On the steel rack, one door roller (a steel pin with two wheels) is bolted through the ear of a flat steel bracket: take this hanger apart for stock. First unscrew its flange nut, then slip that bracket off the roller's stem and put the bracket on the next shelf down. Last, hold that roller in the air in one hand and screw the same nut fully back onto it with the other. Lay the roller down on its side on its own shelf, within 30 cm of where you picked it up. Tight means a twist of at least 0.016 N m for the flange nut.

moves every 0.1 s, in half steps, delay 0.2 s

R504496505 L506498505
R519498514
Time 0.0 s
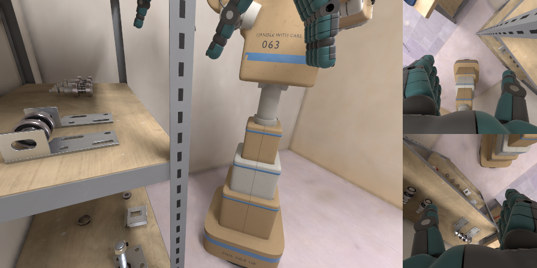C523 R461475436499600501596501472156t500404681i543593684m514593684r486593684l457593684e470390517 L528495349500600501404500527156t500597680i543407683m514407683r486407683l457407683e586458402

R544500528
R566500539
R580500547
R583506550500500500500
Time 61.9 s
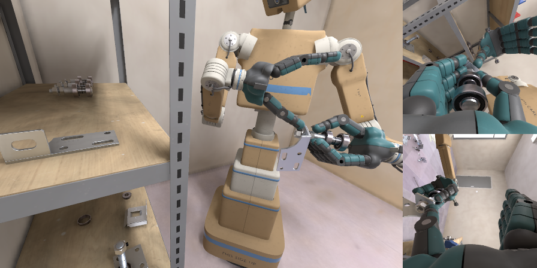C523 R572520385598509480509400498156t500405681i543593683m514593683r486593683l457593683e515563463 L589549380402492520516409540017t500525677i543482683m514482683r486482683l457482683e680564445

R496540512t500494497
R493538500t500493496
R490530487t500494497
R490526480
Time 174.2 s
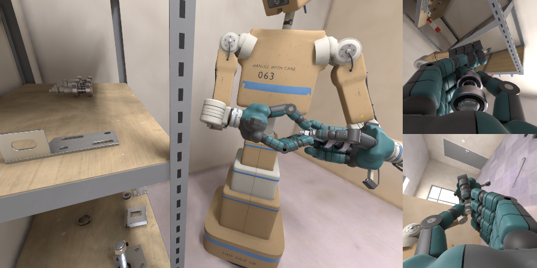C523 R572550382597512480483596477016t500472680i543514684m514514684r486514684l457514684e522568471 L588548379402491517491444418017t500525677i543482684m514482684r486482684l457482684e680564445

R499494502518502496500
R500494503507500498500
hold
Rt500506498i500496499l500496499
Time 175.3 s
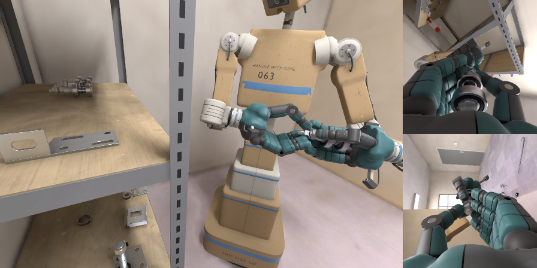C523 R572550382597512481488599501016t500472681i543514684m514514684r486514684l457514684e522568471 L588548379402491517491443418017t500525677i543482684m514482684r486482684l457482684e680564445

Rt500497500i500503500m500503500r500503500l500503500
Rt500492500i500512500m500508499r500508499l500512500
Rt500487500i500514500m500518499r500518499l500514500
Rt500487500i500515500m500517499r500519499l500515500
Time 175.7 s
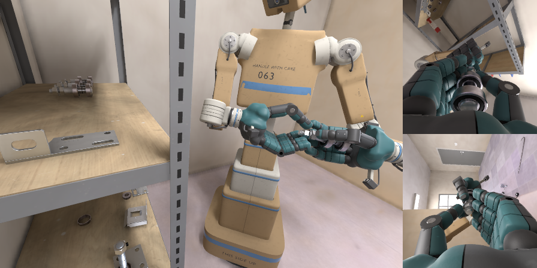C523 R572550382597512481488599501022t500470681i543518684m514518684r486518684l457518684e522568471 L588548379402491517491443418017t500525677i543482684m514482684r486482684l457482684e680564445

Rt500492500i500512500m500513500l500512500
Rt500497500m500507500r500507500
Rt500501500m500503500r500503500
hold
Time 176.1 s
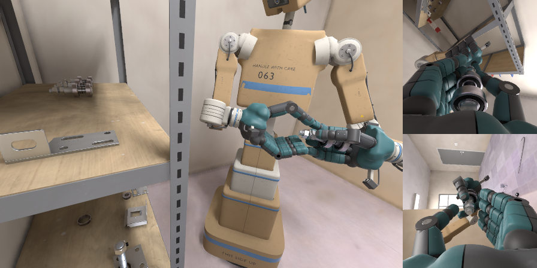C523 R572550382597512481488599501051t500459681i543535684m514535684r486535684l457535684e522568471 L588549379402492517491443418017t500525677i543482684m514482684r486482684l457482684e680564445

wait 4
R498496503
R495496504
hold
hold
hold
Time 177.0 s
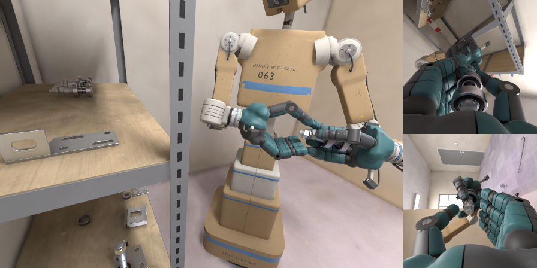C523 R572550382597512481488599501051t500460681i543536684m514536684r486536684l457536684e522568471 L588548379402492517491443418017t500525677i543482684m514482684r486482684l457482684e680564445

R475494506t500496500i500505500m500505500r500505500l500505500
R449492512498502503500t500490500i500511500m500511500r500511500l500511500 L496494502498500499500
R435492514491504508500t500485500i500516500m500516500r500516500l500516500 L480496497495496496500
R438490513485504514500t500481500i500518500m500518500r500518500l500518500 L463496490490492493500
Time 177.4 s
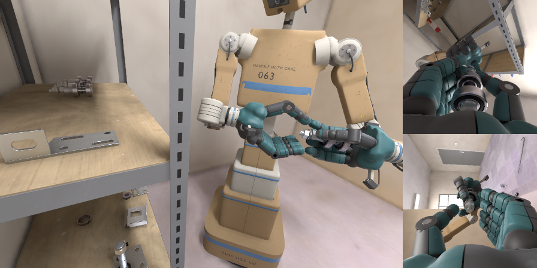C523 R569549383597512481488599501054t500459681i543538684m514538684r486538684l457538684e520568471 L588548379402491517491443418017t500525677i543482684m514482684r486482684l457482684e680564445

R450488510481504518500t500479500i500519500m500519500r500519500l500519500 L454496485486488492500
R462490507479506522500t500478500i500519500m500519500r500519500l500519500 L452494481486486492500
R471490506475506524500t500478499i500519499m500519499r500519499l500519499 L453490480486486492500
R474488505475506524500t500480499i500517499m500517499r500517499l500517499 L456486479485486494500
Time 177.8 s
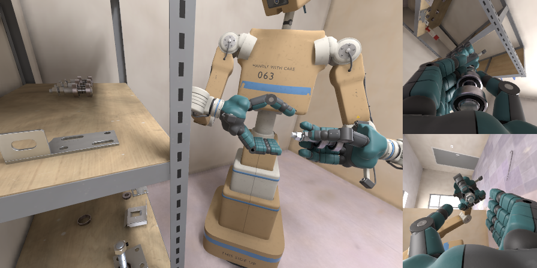C523 R556548385595521476476596490093t500441681i543559684m514559684r486559684l457559684e507566474 L580549376401496511493437422017t500525677i543482684m514482684r486482684l457482684e675566445

R478486503478506523500 L458482479485484494500
R478486503478506523500 L461480478486484495500
R480484503476506522500 L464476478485484496500
R480482503476506522500i500501500m500501500r500501500l500501500 L465474476485482496500
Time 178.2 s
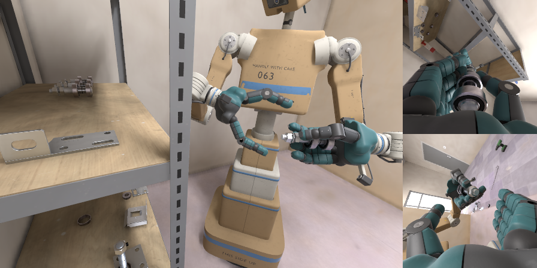C523 R550546385588533467458587475131t500421681i543577683m514577683r486577683l457577683e500565476 L571547370400501500499430429017t500525677i543482684m514482684r486482684l457482684e667568444

R483478502476506522500 L466470475485482496500
R483474502476506522500 L468466473484482498500
R484472501476506522500 L470460473483480500500
R487468500476506522500 L473456472483480500500
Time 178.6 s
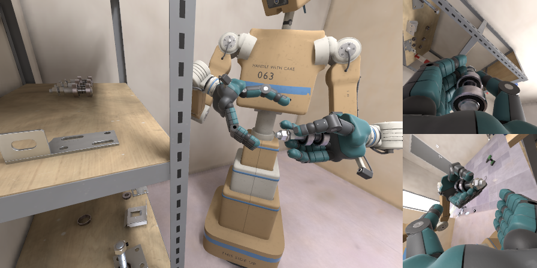C523 R546542385580541457442573462135t500418680i543579683m514579683r486579683l457579683e496564478 L563542364401502488506422437017t500525677i543482684m514482684r486482684l457482684e659570444

R489462502474506521500 L476450472483478500500
R490460500474504521500 L480448473483478502500
R493456500473504520500 L484442475483478502500
R495454496473504520500 L485442476483478502500
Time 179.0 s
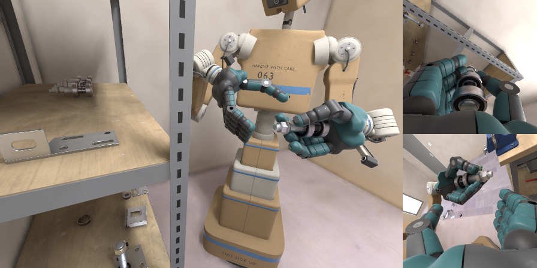C523 R543536384571545446430554453135t500418680i543579683m514579683r486579683l457579683e492563478 L557534357404499472515415450017t500525677i543482684m514482684r486482684l457482684e650571444

R498452493473504520500 L491440478483478502500
R499450492474502518500 L494442481485480504500
R500450490474500518500 L499444484486482505500
R502448487473500520500 L502448487488482506500
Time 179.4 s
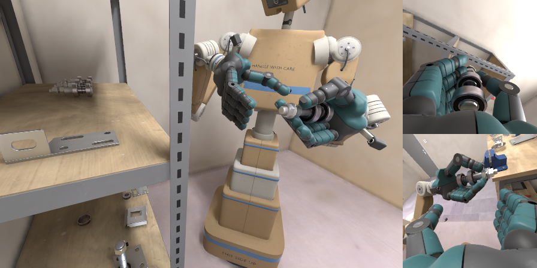C523 R541526382562543435422532446135t500418680i543579683m514579683r486579683l457579683e490561476 L554522351410493458524410464017t500525677i543482684m514482684r486482684l457482684e641571444

R503450482474498521500 L503454490489484504500
R506450479474496521500 L503458492490486503500
R505452476475496524500 L505464494493488502500
R508452476475496524500 L506468495495490504500
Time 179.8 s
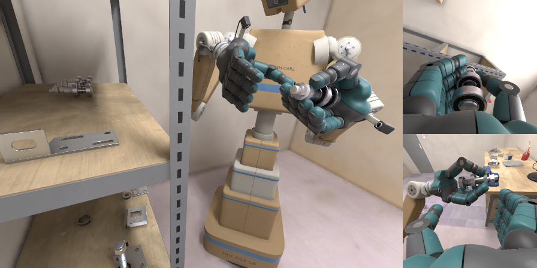C523 R541516378557539428420508441135t500418680i543579683m514579683r486579683l457579683e490558469 L554512348416485448531408476017t500525677i543482684m514482684r486482684l457482684e633570445

R510450473476494522500 L507472498495492504500
R513452470478494523500 L504478501496496502500t500486496m500509497
R518454463476494525500 L502486501497498500500
R523460460478494523500 L503490500498498499500
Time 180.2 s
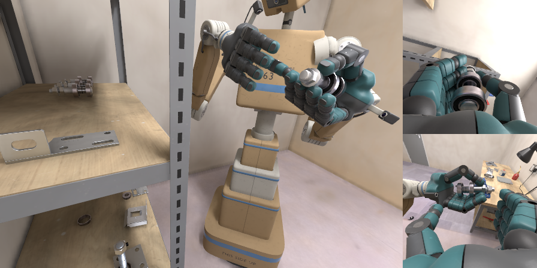C523 R542506371554535424423483438135t500418680i543579683m514579683r486579683l457579683e493554460 L555507346420481443534408482017t500525677i543482684m514482684r486482684l457482684e629570445

R528472456484496518500
R531486458490498513500
R524494475495498506500
hold
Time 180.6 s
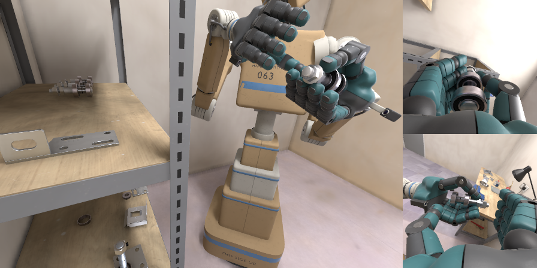C523 R546499361552533422431463438135t500418680i543579683m514579683r486579683l457579683e502550449 L555506346420480443534408484017t500525677i543482684m514482684r486482684l457482684e629570445

hold
hold
hold
L500496503
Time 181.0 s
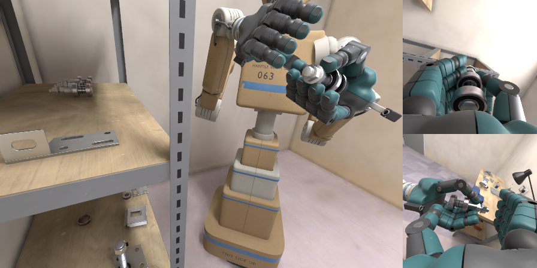C523 R548499359552533422432461438135t500418680i543579683m514579683r486579683l457579683e508550446 L555506346420480443535408484017t500525677i543482684m514482684r486482684l457482684e629570445

R504498501
hold
hold
hold
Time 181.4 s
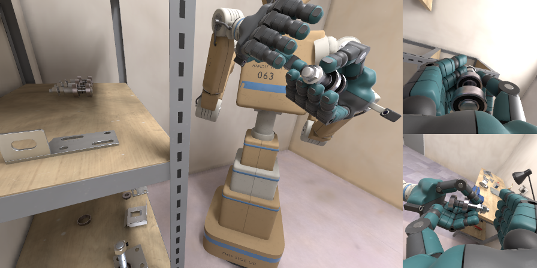C523 R549499359552533422432461438135t500418680i543579683m514579683r486579683l457579683e508550446 L555506346420480443535408484017t500525677i543482684m514482684r486482684l457482684e629570445

R507502490499498502500 L500494503
R514508478
R518510473500498503500
R518508476
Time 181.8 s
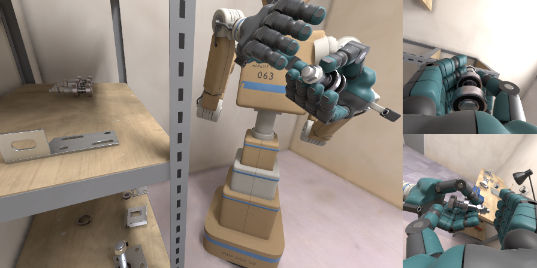C523 R549500357553533422433461438135t500418680i543579683m514579683r486579683l457579683e509550446 L555506346420480443535408484017t500525677i543482684m514482684r486482684l457482684e628570445

R516504482
R514504485498500499500
R512502487
R512504487500500500500
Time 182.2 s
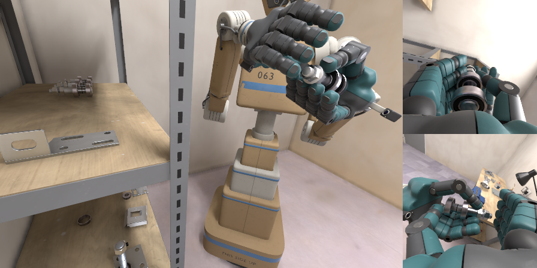C523 R553503352553534423433460437135t500418680i543579683m514579683r486579683l457579683e516550444 L555506346420480443535408484017t500525677i543482684m514482684r486482684l457482684e628570445

R512504487
R512504487
R508500493
hold
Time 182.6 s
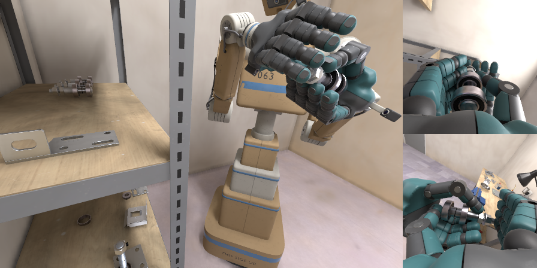C523 R555505348554534423434460437135t500418680i543579683m514579683r486579683l457579683e520550443 L555506346420480443535408484017t500525677i543482684m514482684r486482684l457482684e628570445

hold
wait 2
R502498504i500494500m500494500r500494500l500494500
hold
R504496505i500494500m500494500r500494500l500494500
